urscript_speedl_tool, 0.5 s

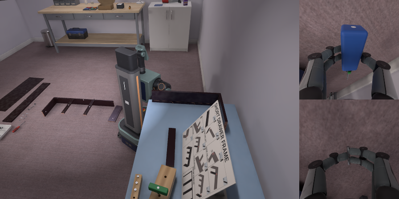R 316 1641 1204, 0 100 0, 33 0 -94, 1, tips 0 -11 129, 12 8 130, -12 8 130. L 37 1534 2005, 32 94 -9, 83 -23 52, 35, tips 0 29 146, 12 -23 144, -12 -23 145. Base. Camera 1693, -3 62 78, 100 4 0

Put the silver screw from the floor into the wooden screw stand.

speedl(in_tool([-0.001, 0.000, -0.100, 0.00, 0.00, 0.00]), a=5) # right
rq_move(255) # right
set_thumb([0.000, 0.000, 0.000]) # right
set_index([0.000, 0.000, 0.000]) # right
set_middle([0.000, 0.000, 0.000]) # right
speedl(in_tool([0.000, 0.000, 0.000, 0.00, 0.00, 0.00]), a=5) # left
rq_move(215) # left
set_thumb([0.000, 0.000, 0.000]) # left
set_index([0.000, 0.000, 0.000]) # left
set_middle([0.000, 0.000, 0.000]) # left
set_base([0.000, 0.000, 0.000])
